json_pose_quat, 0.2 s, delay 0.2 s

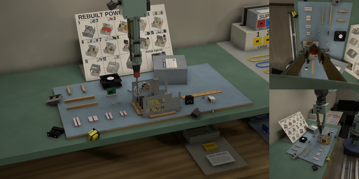R 838 617 217, -2 -2 -100, 85 -53 -1, 30. Base. Camera -223 1558 816, 67 -59 -46, -67 -74 -3
{"arm": {"position": [0.838, 0.617, 0.217], "rotation": [0.002, 0.874, 0.486, -0.014], "gripper": 0.030}, "base": [0.000, 0.000, 0.000]}

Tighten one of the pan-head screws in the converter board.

{"arm": {"position": [0.835, 0.619, 0.217], "rotation": [0.006, 0.667, 0.745, -0.012], "gripper": 0.021}}
